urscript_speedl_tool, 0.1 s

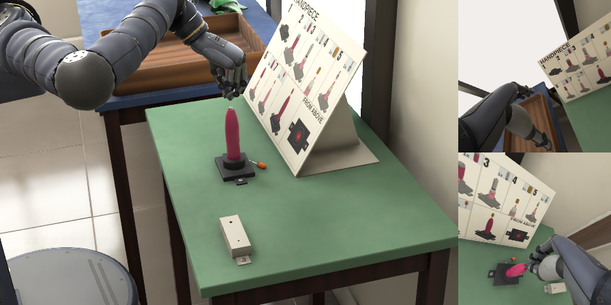R -36 636 1324, 0 100 0, 98 0 -20, 0, tips 15 42 124, 23 50 125, 6 50 125, -10 41 60, -21 40 54. L -123 488 1672, 0 100 0, -92 0 -39, 96, tips 15 12 123, 21 -106 124, 4 -106 125, -13 -107 122, -28 -104 102. Base. Camera 822, -3 51 86, 100 6 0

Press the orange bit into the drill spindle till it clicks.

speedl(in_tool([0.000, 0.002, 0.023, 0.00, 0.00, 0.00]), a=5) # right
rq_move(255) # right
set_thumb([0.000, 0.000, 0.000]) # right
set_index([0.000, 0.000, 0.000]) # right
set_middle([0.000, 0.000, 0.000]) # right
set_ring([0.000, 0.000, 0.000]) # right
set_little([0.000, 0.000, 0.000]) # right
speedl(in_tool([0.000, 0.000, 0.000, 0.00, 0.00, 0.00]), a=5) # left
rq_move(0) # left
set_thumb([0.000, 0.000, 0.000]) # left
set_index([0.000, 0.000, 0.000]) # left
set_middle([0.000, 0.000, 0.000]) # left
set_ring([0.000, 0.000, 0.000]) # left
set_little([0.000, 0.000, 0.000]) # left
set_base([0.000, 0.000, 0.00])
